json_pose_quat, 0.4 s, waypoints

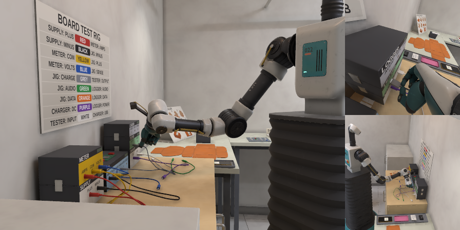R 458 -541 956, 35 -25 -90, -57 -82 1, 0, tips 16 37 106, 19 51 108, 6 45 64, -10 43 57, -21 42 51. Base. Camera 892 623 1198, -45 -89 -8, -89 45 -1
{"arm": {"position": [0.458, -0.541, 0.956], "rotation": [0.069, 0.931, -0.291, 0.212], "gripper": 0.000, "thumb": [0.016, 0.037, 0.106], "index": [0.019, 0.051, 0.108], "middle": [0.006, 0.045, 0.064], "ring": [-0.010, 0.043, 0.057], "little": [-0.021, 0.042, 0.051]}, "base": [0.000, 0.000, 0.000]}

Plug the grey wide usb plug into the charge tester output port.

{"arm": {"position": [0.464, -0.545, 0.964], "rotation": [0.069, 0.930, -0.289, 0.215], "thumb": [0.019, 0.049, 0.099], "index": [0.022, 0.039, 0.100], "middle": [0.006, 0.045, 0.063], "ring": [-0.011, 0.043, 0.056]}}
